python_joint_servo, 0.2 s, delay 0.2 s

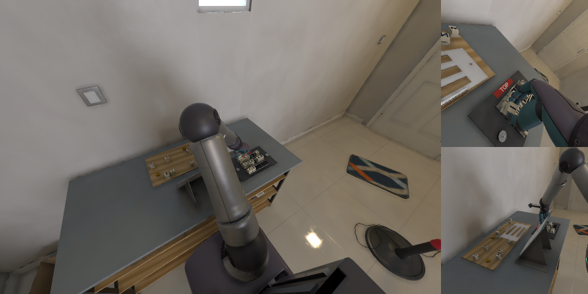R joints 0 42 -36 105 -19 15 70, 480 -303 848, 0 0 -100, 25 -97 0, 20, tips 15 29 124, 24 63 125, 6 63 125, -10 43 56, -22 42 51. Torso joints 628. Base. Head -31 44. Camera 13 111 1517, 61 -37 -70, -51 -86 0
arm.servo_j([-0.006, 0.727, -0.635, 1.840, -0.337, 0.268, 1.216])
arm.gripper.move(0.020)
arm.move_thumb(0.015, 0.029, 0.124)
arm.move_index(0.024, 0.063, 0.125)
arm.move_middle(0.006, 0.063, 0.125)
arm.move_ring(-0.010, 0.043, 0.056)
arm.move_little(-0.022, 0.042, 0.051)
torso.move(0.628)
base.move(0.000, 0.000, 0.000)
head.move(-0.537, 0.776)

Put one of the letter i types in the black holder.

arm.servo_j([0.215, 0.750, -0.646, 1.837, -0.314, 0.255, 1.208])
arm.gripper.move(0.005)
arm.move_thumb(0.016, 0.041, 0.121)
arm.move_index(0.023, 0.057, 0.123)
arm.move_middle(0.006, 0.059, 0.123)
arm.move_ring(-0.011, 0.042, 0.057)
arm.move_little(-0.021, 0.042, 0.051)
